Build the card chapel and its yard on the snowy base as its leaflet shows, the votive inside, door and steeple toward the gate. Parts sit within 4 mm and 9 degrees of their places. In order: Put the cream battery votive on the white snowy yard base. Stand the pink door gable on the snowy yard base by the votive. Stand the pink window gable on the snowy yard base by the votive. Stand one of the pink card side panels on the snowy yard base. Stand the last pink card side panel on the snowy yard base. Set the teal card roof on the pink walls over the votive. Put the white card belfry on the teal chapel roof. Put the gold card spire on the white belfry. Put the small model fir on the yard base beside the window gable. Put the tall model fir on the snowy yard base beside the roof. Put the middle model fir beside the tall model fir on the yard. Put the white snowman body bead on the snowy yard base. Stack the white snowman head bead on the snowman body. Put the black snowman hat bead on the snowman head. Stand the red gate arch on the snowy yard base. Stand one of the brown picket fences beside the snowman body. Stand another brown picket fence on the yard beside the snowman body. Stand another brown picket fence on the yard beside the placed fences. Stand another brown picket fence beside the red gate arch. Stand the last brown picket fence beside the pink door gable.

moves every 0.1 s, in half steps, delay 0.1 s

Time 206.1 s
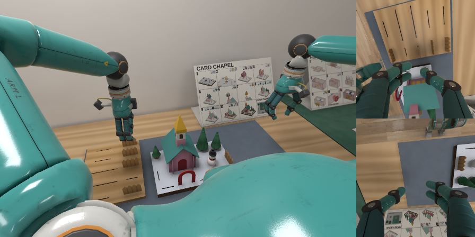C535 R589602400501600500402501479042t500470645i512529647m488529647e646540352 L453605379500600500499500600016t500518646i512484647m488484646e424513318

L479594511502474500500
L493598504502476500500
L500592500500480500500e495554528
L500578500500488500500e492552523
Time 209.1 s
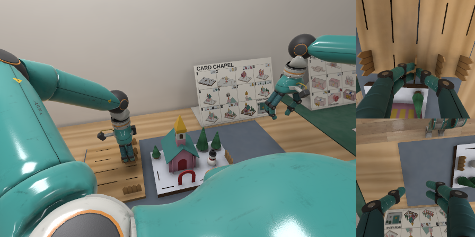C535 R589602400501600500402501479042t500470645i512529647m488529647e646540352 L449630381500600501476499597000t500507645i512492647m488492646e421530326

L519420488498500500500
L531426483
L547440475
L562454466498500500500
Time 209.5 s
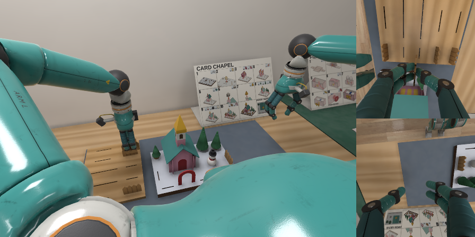C535 R589601400501600500402501479042t500470645i512529647m488529647e646540352 L455614378500600500476500597000t500507645i512492647m488492646e421522321

L574470460e527466500
L581484456498500500500e535468509
L586494451
L588498452498500500500
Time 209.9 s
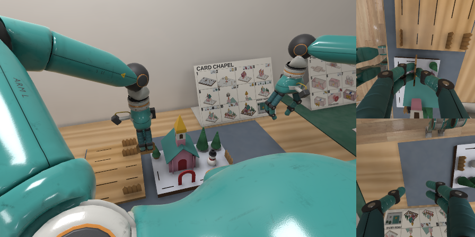C535 R589602400501600500402501479042t500470645i512529647m488529647e646540352 L471608368500600499476501597000t500507645i512492647m488492646e427514320

L588500454498500500500
L590504454496500499500
L592508463
L595514474
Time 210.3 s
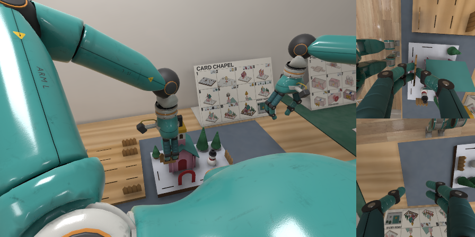C535 R589601400501600500402501479042t500470645i512529647m488529647e646540352 L491609358500600498476502597000t500507645i512492647m488492646e437509325

L595522484e583500539
L595528499e587512542
L591536514498500500500e584528543
L585544525e578542544
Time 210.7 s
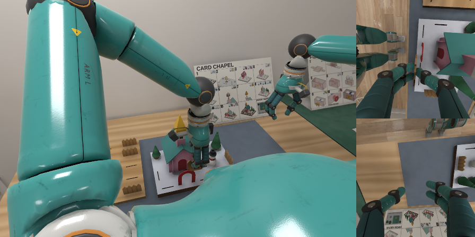C535 R589602400501600500402501479042t500470645i512529647m488529647e646540352 L513614356500600497476503597000t500507645i512492647m488492646e455510334

L578546534499500498500e573548539
L574548535
L566540535
L552540525
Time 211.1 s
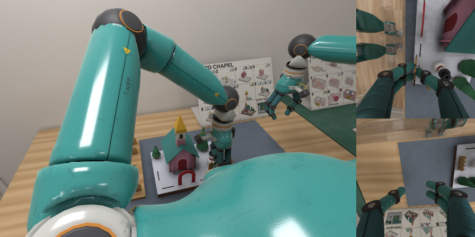C535 R589601400501600500402501479042t500470645i512529647m488529647e646540352 L530624363500600496476504597000t500507645i512492647m488492646e472520343

L533534516
L516528510
L505520505
hold
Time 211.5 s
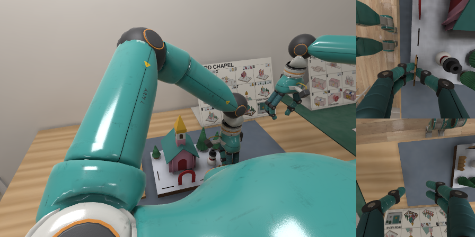C535 R589602400501600500402501479042t500470645i512529647m488529647e646540352 L536631367500600496476504597000t500507645i512492647m488492646e480528346

L500502500
hold
hold
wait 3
L500502502500498500500
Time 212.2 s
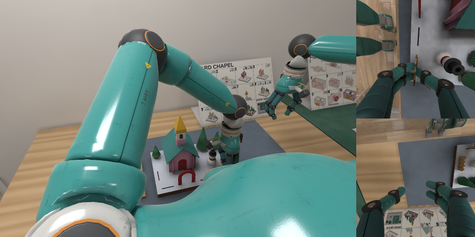C535 R589602400501600500402501479042t500470645i512529647m488529647e646540352 L536632367501600496476504597000t500507645i512492647m488492646e480529346

L501504504
L501506502498498500500
L500506500
L500506500
